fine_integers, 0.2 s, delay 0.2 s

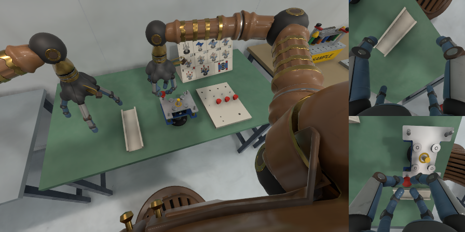R 621 -157 215, 0 0 -100, -69 73 0, 30, tips 0 -24 176, 25 0 176, -1 25 177, -24 0 176. L 593 168 245, 0 0 -100, -100 6 0, 195, tips 0 110 179, 110 0 179, 0 -110 179, -109 0 179. Camera 105 -25 770, 52 -20 -83, -35 -94 0
62068,-15666,21502,11594,-29177,36,2986,0,-2437,17583,2484,27,17594,-50,2509,17651,-2404,-49,17582,59349,16784,24472,21576,-22826,9,19540,0,10980,17851,10996,-13,17882,-3,-11017,17861,-10939,-7,17938

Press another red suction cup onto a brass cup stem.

61050,-21670,25990,11539,-29209,65,3813,0,-2799,17793,2842,27,17801,-50,2869,17856,-2821,-43,17786,59310,16815,24474,21576,-22827,14,19540,0,10914,17871,10905,-29,17874,-3,-10959,17872,-10923,-30,17951
